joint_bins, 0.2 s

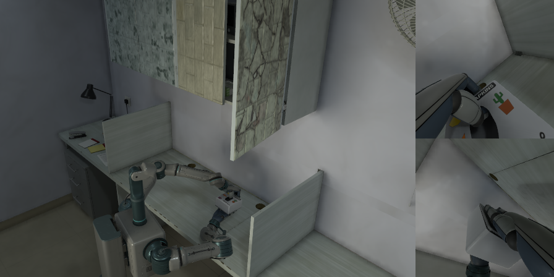R joints 91 16 59 94 -70 89 113, 613 80 202, 44 18 88, 77 44 -47, 25, tips 56 104 74, 27 140 92, 4 149 98, -17 142 93, -40 121 80. L joints 117 35 64 85 66 59 -135, 685 100 162, 9 -14 -99, -100 -2 -9, 1, tips 16 -41 121, 21 -60 122, 3 -54 124, -13 -52 119, -28 -55 107. Torso joints 676. Camera -386 -1365 1517, 45 76 -46, 86 -51 1

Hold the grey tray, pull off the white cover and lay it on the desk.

128 128 128 128 128 128 128 69 128 128 128 128 128 129 128 128 128 128 129 127 128 128 128 128 128 128 128 128 128 128 0 128 128 128 128 128 128 128 128 128 128 128 128 128 128 128 128
